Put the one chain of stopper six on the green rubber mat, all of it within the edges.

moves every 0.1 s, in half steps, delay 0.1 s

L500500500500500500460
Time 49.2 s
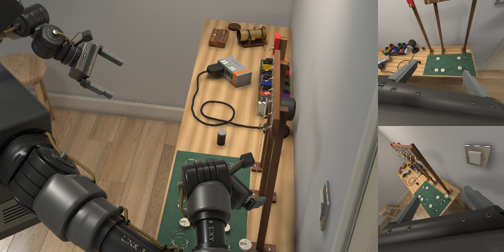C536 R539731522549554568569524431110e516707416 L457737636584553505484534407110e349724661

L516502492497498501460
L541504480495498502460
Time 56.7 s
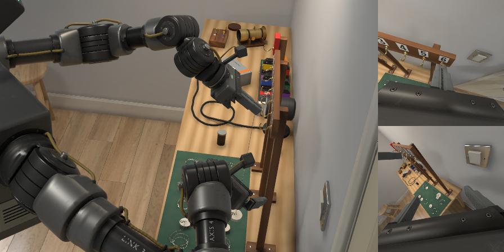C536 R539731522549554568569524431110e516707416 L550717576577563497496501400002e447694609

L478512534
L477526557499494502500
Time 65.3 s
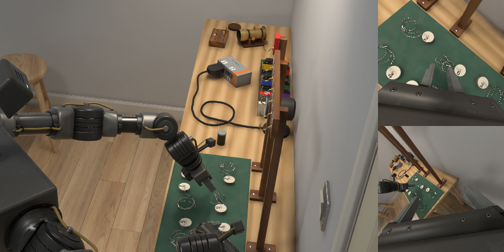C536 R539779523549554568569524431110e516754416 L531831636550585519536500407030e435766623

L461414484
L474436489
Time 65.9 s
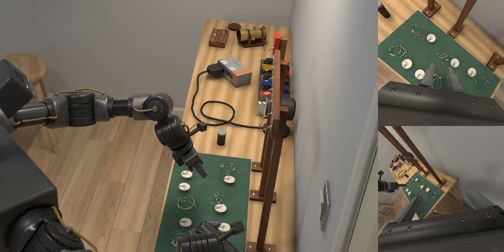C536 R539779522549554568569524431110e516755416 L524816633550585519536500407030e429761633

hold
hold
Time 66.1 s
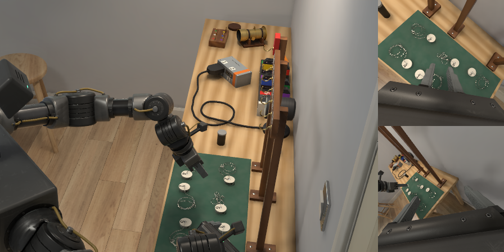C536 R539779522549554568569524431110e516755416 L524816633549585519536500407030e429761633

hold
hold
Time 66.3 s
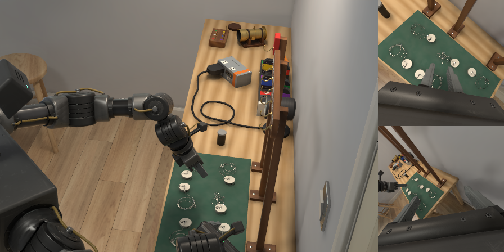C536 R539779522549554568569524431110e516755416 L524816633549585519536500407030e429761633

hold
hold
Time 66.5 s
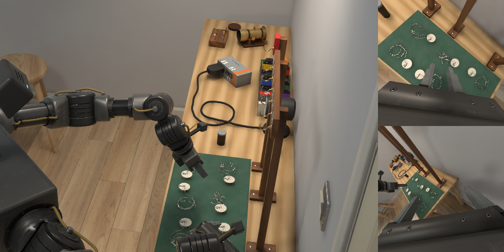C536 R539779522549554568569524431110e516755416 L524816633549585519536500407030e429761633

hold
hold
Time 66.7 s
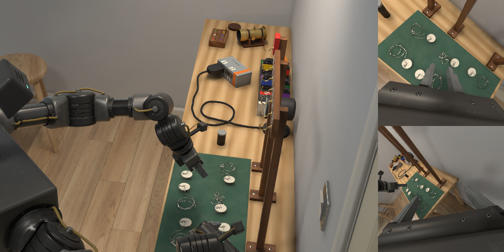C536 R539779522549554568569524431110e516755416 L524816633549585519536500407030e429761633

hold
hold
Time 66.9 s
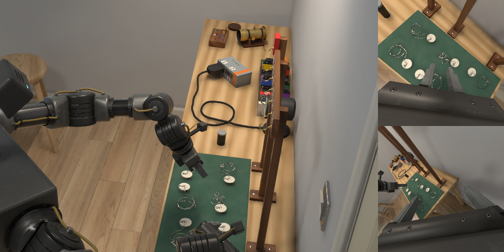C536 R539779522549554568569524431110e516755416 L524816633549585519536500407030e429761633

hold
hold
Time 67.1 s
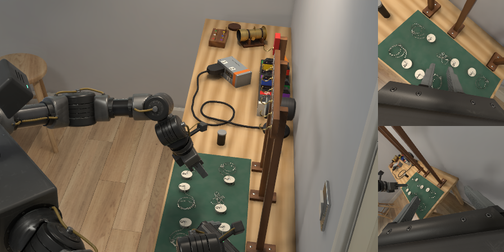C536 R539779522549554568569524431110e516755416 L524816633549585519536500407030e429761633

hold
hold
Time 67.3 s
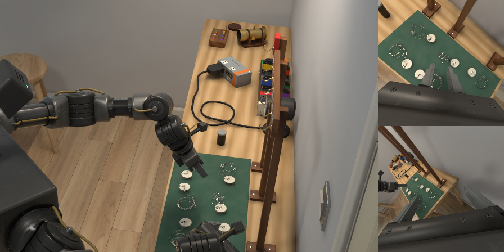C536 R539779522549554568569524431110e516755416 L524816633549585519536500407030e429761633

done
